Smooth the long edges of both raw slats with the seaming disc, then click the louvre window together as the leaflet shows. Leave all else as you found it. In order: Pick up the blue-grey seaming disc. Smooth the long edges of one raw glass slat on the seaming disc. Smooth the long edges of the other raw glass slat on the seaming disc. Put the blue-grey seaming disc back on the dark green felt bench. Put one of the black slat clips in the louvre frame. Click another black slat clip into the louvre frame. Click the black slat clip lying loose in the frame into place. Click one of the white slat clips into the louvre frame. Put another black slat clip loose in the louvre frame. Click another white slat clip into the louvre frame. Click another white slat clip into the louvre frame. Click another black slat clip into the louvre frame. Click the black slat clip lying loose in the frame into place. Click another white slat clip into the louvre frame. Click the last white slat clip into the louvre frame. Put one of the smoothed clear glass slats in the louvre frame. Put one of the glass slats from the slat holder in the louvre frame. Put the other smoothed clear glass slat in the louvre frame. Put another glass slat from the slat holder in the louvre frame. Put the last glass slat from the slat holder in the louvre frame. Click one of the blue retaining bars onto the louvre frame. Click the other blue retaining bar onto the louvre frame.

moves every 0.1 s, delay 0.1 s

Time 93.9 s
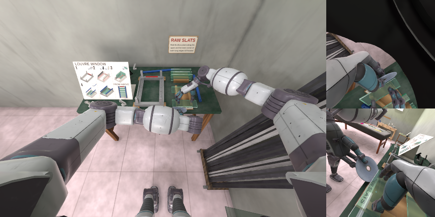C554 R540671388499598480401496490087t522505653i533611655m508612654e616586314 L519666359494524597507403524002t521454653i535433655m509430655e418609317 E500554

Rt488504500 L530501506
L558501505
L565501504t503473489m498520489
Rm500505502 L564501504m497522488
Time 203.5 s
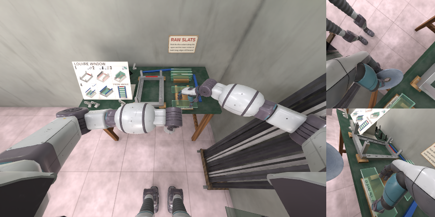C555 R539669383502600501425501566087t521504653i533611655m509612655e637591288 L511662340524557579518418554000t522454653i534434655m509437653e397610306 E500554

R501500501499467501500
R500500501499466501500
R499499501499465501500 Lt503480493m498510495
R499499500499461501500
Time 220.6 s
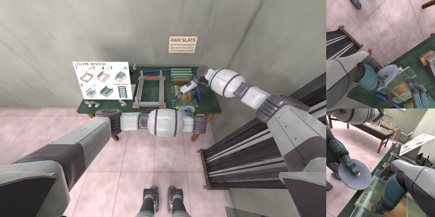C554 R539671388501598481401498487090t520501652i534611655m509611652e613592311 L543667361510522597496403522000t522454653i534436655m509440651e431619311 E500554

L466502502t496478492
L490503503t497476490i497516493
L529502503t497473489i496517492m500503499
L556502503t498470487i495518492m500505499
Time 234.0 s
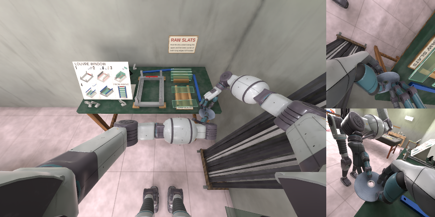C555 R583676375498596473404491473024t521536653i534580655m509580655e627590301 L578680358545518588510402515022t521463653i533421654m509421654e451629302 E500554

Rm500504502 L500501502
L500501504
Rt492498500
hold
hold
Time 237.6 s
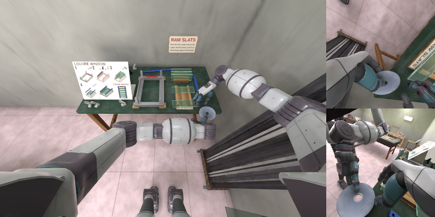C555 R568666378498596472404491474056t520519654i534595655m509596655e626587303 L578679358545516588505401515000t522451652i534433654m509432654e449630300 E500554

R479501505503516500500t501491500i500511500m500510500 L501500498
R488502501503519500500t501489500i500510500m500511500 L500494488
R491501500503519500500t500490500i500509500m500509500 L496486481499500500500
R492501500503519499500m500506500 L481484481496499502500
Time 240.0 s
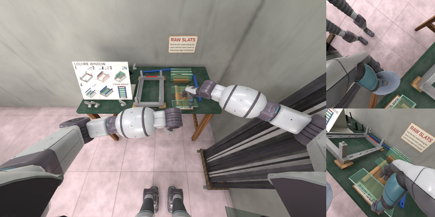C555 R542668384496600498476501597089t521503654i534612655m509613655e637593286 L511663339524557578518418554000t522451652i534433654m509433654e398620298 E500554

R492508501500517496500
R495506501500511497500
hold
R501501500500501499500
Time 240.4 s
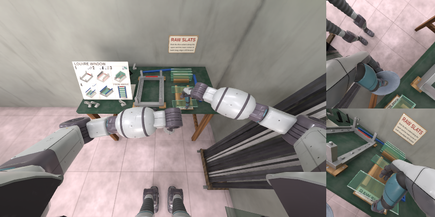C555 R540669385499600499493501600089t521503654i534612655m509613655e633597288 L511662339524557578518418554000t522451652i533433654m510433654e398620298 E500554

hold
hold
hold
R500500500 L499500499
R500499501 L499499498
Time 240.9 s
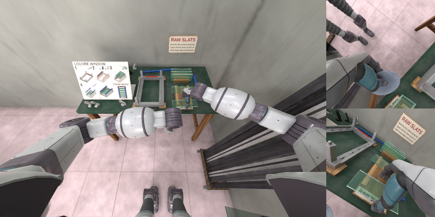C555 R540670385500600499493501600089t521503654i534612655m509613655e632597288 L510663339524557578518418554000t522451652i533433654m510433654e398620298 E500554

hold
R500499500
hold
hold
R499506499t500502500i500498500m500497500
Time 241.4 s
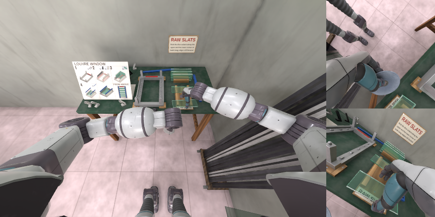C555 R540669385500600499493501600089t521503654i534612655m509613655e632597288 L510662339524557578518418554000t522451652i533433654m510433654e398620298 E500554

R498511499501500500500t500504500i500496500m500495500
R498514498i500496500m500495500
R499511499t500503500i500496500m500495500
R499507500t500503500i500496500m500495500
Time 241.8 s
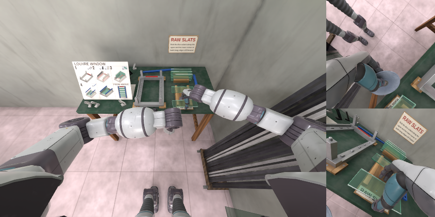C555 R540673384500600500493500600081t521507654i534608655m509608655e632599288 L510662339524557578518418554000t522451652i533433654m510433654e398620298 E500554

R500503500t500503500i500496500m500495500
Rt500504500i500495500m500495500
Ri500495500m500495500
Rt500499500i500495500m500500499
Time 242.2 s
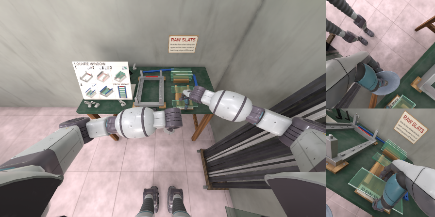C555 R540674384500600500493500600073t521510653i534603655m509603655e631600288 L510662339524557578518418554000t522451652i533433654m510433654e398620298 E500554

Rt500503500i500499500m500498499
Rt501513500i500496500m500495499
Rt501521499i499493500m500491499
Rt501522498i499491499m500490498 Lt502483494i498512495
Rt501522498i499489499m500488498
hold
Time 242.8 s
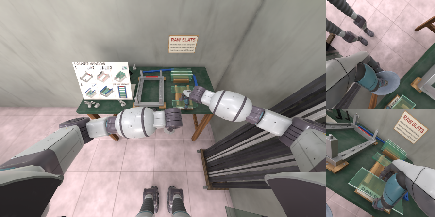C555 R540674384500600500493500600070t522512653i533602655m509602654e631600288 L510662339524557578518418554000t522451652i533433654m510433654e398620298 E500554

R499496500500502500500
R499494499500504500500
R499497498500504500500
R499504497500503500500t500516499i500492500m500491499
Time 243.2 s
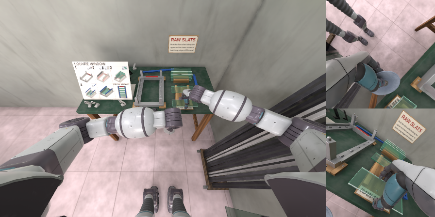C555 R539673384500600500496500600070t522512654i533602655m509601654e631600288 L510662339524557578518418554000t522451652i533433654m510433654e398620298 E500554

R499505498500502500500t500505500i500497500m500497500
Rt500499500i500501500m500501500
hold
Ri500501500m500501500
Rt501500500i500501500m500501500
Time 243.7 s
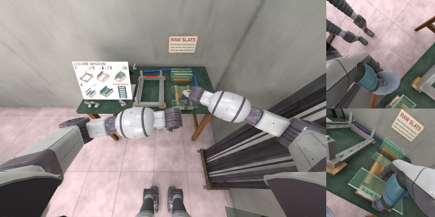C555 R539674384500600500499500600074t522509653i534604655m509604655e630601287 L510662339524557578518418554000t522451652i533433654m510433654e398620298 E500554

Rt500498500i500503500m500503500
Rt500493500i500508500m500508500
Rt500493500m500508500
Rt500496500
R500498500t500500499
R500489500t500501500
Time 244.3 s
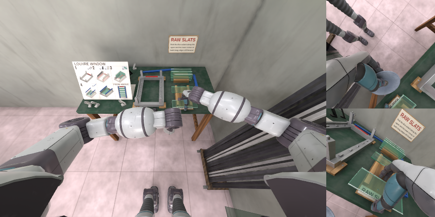C555 R539674384500600500499500600088t522503654i534611655m510612655e630601287 L510662339524557578518418554000t522451652i533433654m510433654e398620298 E500554

R500481500500497500500
R500484501500481500500e513479502
R500494500500465500500e518471502
R502499500500459500500
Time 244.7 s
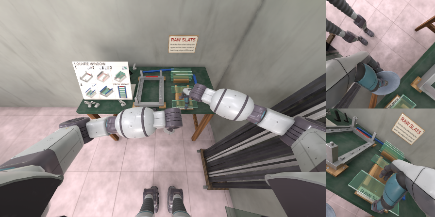C555 R539669384501600500482500598088t522504653i534611655m509612654e635594288 L510662339524557578518418554000t522451652i533433654m510433654e398620298 E500554

R501500500499461501500
R501499501499465501500
R501500501499468501500e502473514
R501500501500469501500
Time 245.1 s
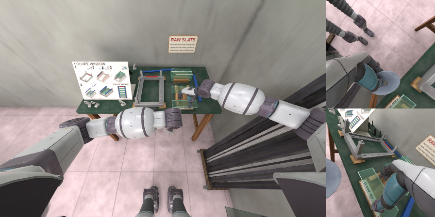C555 R539669383501600500439501579088t522504654i534611655m509612654e638586290 L510662338524557578518418554000t522451652i533433654m510433654e397620298 E500554

R501499501500470501500
R500501500499470501500 L500501499499500500500
R500500501499469501500
R500499501499467500500 L500499501
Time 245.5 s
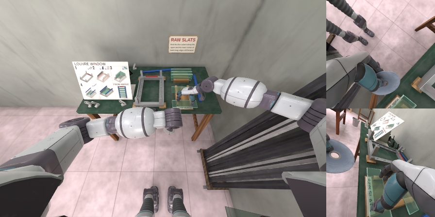C555 R539669384501600501409500542088t522504654i534611655m509612654e635581297 L510663338524558578518418555000t522451652i533433654m510433654e398620298 E500554

R499501500499462500500
R499501501498460501500
R500501503491473502500
R500500506485489501500
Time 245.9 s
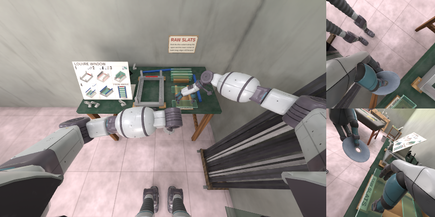C555 R539669384499600500400499491088t522504654i534611655m509612654e625585304 L510662339524558578518418555000t522451652i533433654m510433654e398620298 E500554

R500501507483498500500
R500504506485500500500
R500510503491500500500
R500515501
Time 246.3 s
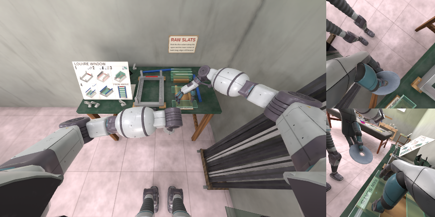C555 R539670385499598480401496488088t522504654i534611655m509612654e616587311 L510662339524558578518418555000t522451652i533433654m510433654e398620298 E500554

R501520499t499501500
R502526498
R502527498t498504500m499499501
R503527498t498508500i500498500m499498501
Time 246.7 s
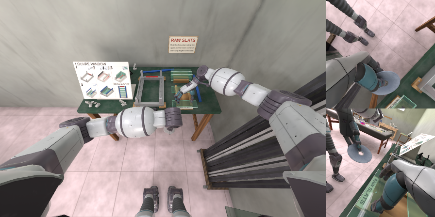C554 R539671389500598479401498488090t524501653i534611655m511611653e613588315 L511663340524558578518418555000t522451652i533433654m510433654e398620300 E500554

Rt497508501
Rt497508501m498500502
Rt497506501i500501500 L503498506500499500500t503479492i497514494m498512494
L514498511498494501500t504475490i497516493m498514493
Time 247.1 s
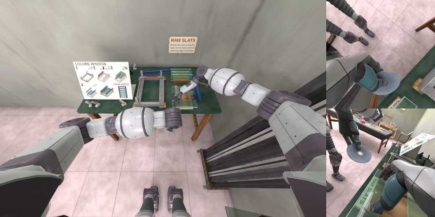C554 R539671388501598479401498487089t525501653i534610655m511611652e613588314 L510663339524558578518418555000t522451652i533433654m510433654e398620299 E500554

Rt497505501 L526497517495488502500
Rm498501503 L534497521493485503500
L534497522493484504500t503474489i496516493m498514492
L533498522493484504500
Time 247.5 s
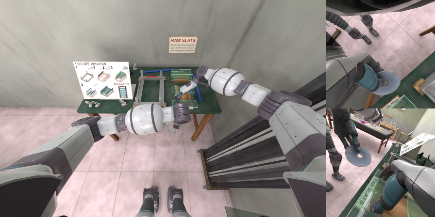C554 R539671388501598480401498487090t525500653i534611655m511610652e613588314 L519663344510564576510423563000t522451652i534433654m509433654e417623305 E500554

L531499521494484503500e546490522
Rt497506500m498500502 L523502523495488502500e530479526
L514504526497493501500e515475525
L505507528e506483515
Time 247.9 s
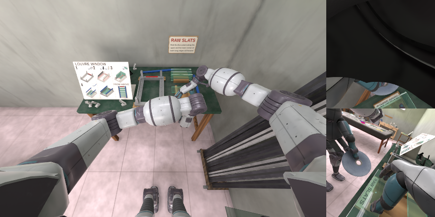C554 R539671388501598480401498487089t525501653i534611655m511611652e613588314 L529663351492570571500429570000t521451652i534434654m507433654e431617314 E500554

R504526497 L501507527501500500500
Rt497505501 L500506518508502500500
Rm498500502 L501504510515502501500
Rt496504501 L501503504519502502500
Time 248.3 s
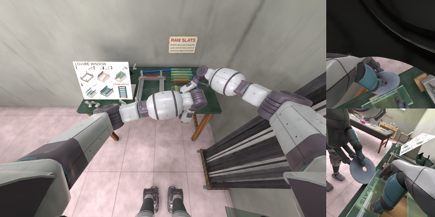C554 R539671388501598480401498487089t525501653i534611655m511611652e614588314 L530665358492567573500426568000t521451652i534434654m507433654e432615315 E500554

L501502504520502502500
L501503504520503502500
L501503506521503502500
L501504506521502502500e499505496
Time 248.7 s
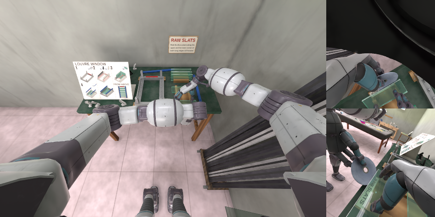C554 R539671388501598480401498487089t525501653i534611655m511611652e614588314 L530665359493542590505410543000t521454653i534434654m507433654e430615315 E500554

L498503506520502502500e498509493
L486501507514501501500
L473498508
L463498508
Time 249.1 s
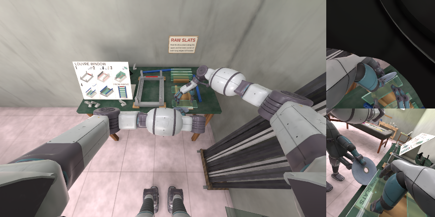C554 R539671388500598480401498488089t526502653i534611655m509611652e614588313 L526666359494524597508403524002t522453653i534433654m507430654e424617312 E500554

L466499506
R504527494497499502500t495502500 L493500506
L524500506
Ri500501500 L545501505
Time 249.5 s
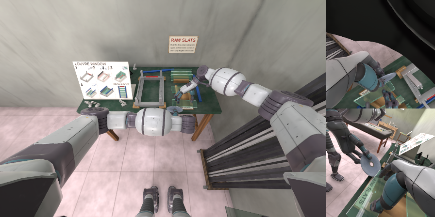C554 R539671388500598480401498489089t526502653i534611655m509610652e615588313 L518665360495523597507403524001t522453653i534433654m507430654e418616311 E500554

R505526495 L551500504
L550499504
L543499504
L514499504
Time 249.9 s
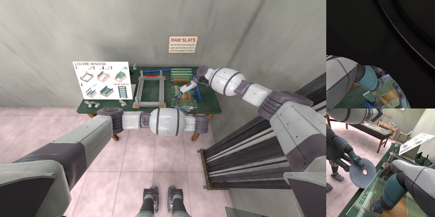C555 R539671388500598480401498489089t526502653i534611655m509610652e614588313 L536666360492523597508403524002t521453653i534433654m508429655e440618313 E500554

L481499505
L459499506t503472488m500520491
L452499507
L452499506
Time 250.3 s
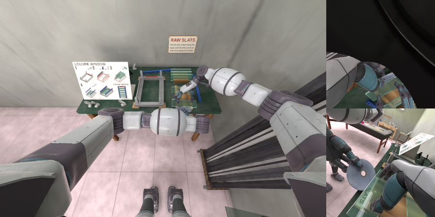C555 R539671388500598480401498489088t526503653i534611655m509612652e614588313 L529666359494523597507403524002t522453653i534433654m509429655e427617312 E500554

L459500506
L489500506
L522501505
L544500505
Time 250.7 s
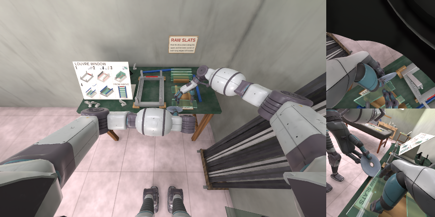C554 R539671388500598480401498489089t526502653i534611655m509611652e614588313 L518665360495523597507403523002t522453653i534433654m511429656e418616311 E500554

L550500504
L550499504
L548499504
L546498504502505497500
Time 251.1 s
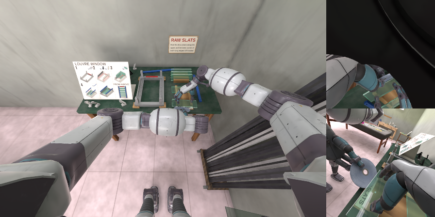C555 R539671388500598480401498489089t526501653i534611655m509610652e614588313 L536666360492523597508403524002t521453653i535433654m511428656e440619312 E500554

L544498504502508494500
L541498505503509492500
L541499505503509492500
L540499505503510492500t505472489m496521489
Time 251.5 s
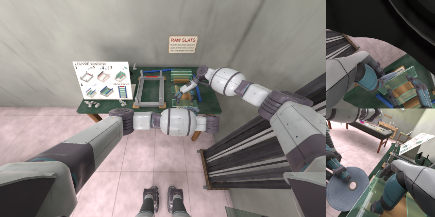C555 R539671388500598480401498488090t523500653i534611655m509610652e614588313 L553666360500524597502403524002t521453653i535433654m512428657e449619312 E500554

L535498505503510492500
L502498505
L467499506
L444499507
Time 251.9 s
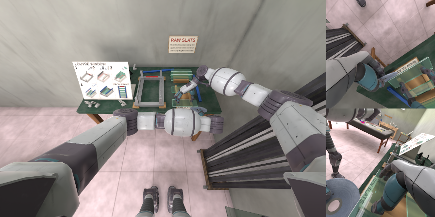C554 R539671388501598480401498488090t521500653i534611655m510610652e613588314 L559666360511523597497403524002t523453653i535433654m512428656e444619313 E500554

L437499507
L438499507
L447500507
L487500507
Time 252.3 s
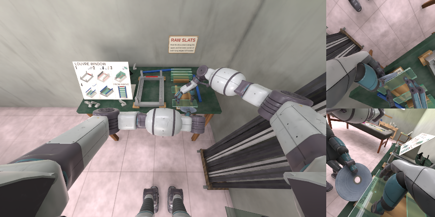C555 R539671388501598480401498488090t522500653i534611655m510609652e614588313 L536666360513523596497403524002t523453653i535433654m512428656e420617311 E500554

L530500506e531501505
L558499505m495522488
Rt500508501i500499500 L565499505
Rt500509501 L565499504
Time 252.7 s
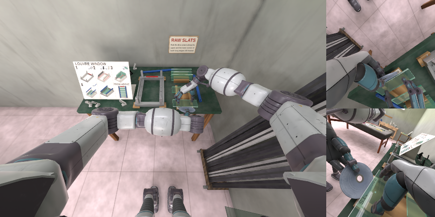C555 R539671388501598480401498488091t522499653i534611655m510608652e614588314 L543666360512523597497403524002t522453653i535433654m514428657e431617313 E500554

Rt500508501 L559498504
Rt500507501 L540498504
Rt500506501 Lt505472488i495516493m494523487
hold
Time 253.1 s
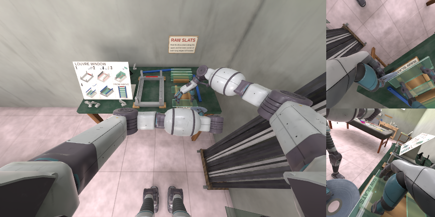C554 R539671388501598480401498488090t521500653i534611655m510609652e613588314 L564666360510523597497403524002t522453653i535433654m513428657e452619313 E500554

Ri500501500
L499499505
L480499505m505514492
L457499505
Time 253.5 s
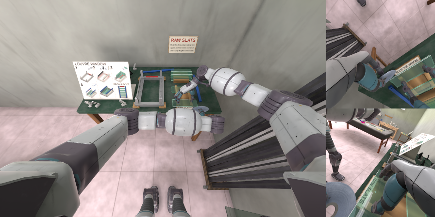C555 R539671388501598480401498488091t521499653i534611655m510609652e614588314 L565666360511523597497403524000t524453653i534431655m502435653e452618313 E500554

L440500506t499473488i496520491
L434500508t492473488i497518492m499515492
L435500507t491470488i498512495
Ri500499500 L445500507t495470488m498514495
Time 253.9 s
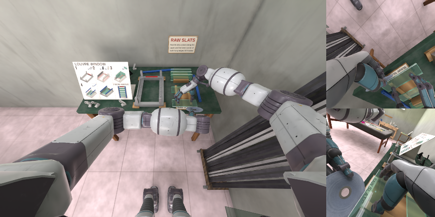C555 R539671388501598480401498488090t521500653i534611655m510609652e614588314 L542666360514523596497403523000t526455653i533437653m509433653e425617312 E500554

Rt500507501 L488501505
Rt500508501 L532501505m498515492
L560501504t498470487m497515492
Rm499503503 L564501503
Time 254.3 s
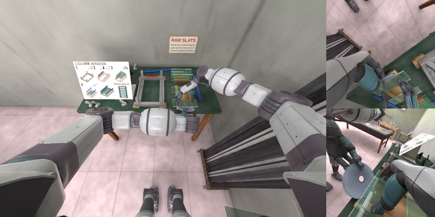C554 R539671388501598480401498488091t521498653i534611655m510608652e614588314 L541666361512522597497403523000t523454653i533436653m509433654e431618313 E500554

L563500503
Rt500507501 L554500503
Rt501506501 L515500505
L470501505
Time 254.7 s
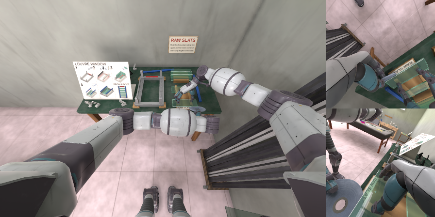C554 R539671388500598480401498487090t521499653i534611655m510609652e613588314 L563665361511522597497403522000t521454653i534435654m507434653e449619313 E500554

L442501505
Ri500501500 L436501505
L437501506501500500500
L447501505
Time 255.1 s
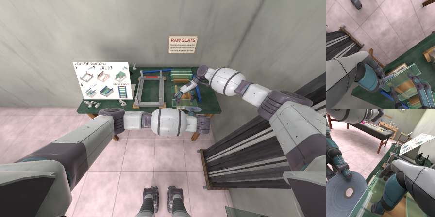C554 R539671388500598480401498487090t521499653i534611655m510609653e614588314 L545665360513522597497403523000t522454653i534435654m507434653e432618313 E500554

Rt500508501i500499500 L487501505
Rt500509501 L530501505
L558501504
L564501503
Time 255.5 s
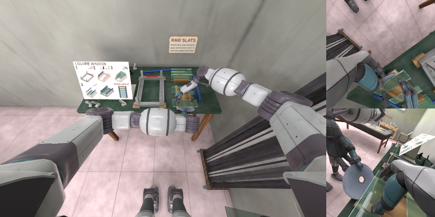C554 R540671388500598480401498488091t521498653i534611655m510608653e614588314 L541665361513522597497403523000t521454653i534435654m507434653e431618313 E500554

L563501502
Rt501507501 L553501503
L514501505
L470501505t502470487i496514494
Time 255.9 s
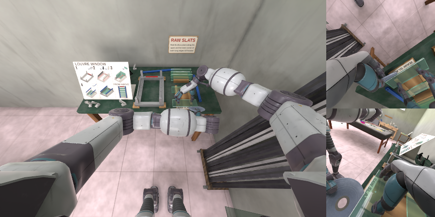C554 R539671388500598480401498487090t520499653i534610655m509609653e613588314 L562665361512522597497403522000t520454653i534434654m507434653e449619313 E500554

Rt501506501i500501500 L442502505e442496503
L436501505e438494501
Rt501505501 L437501505e439493498
L447501505
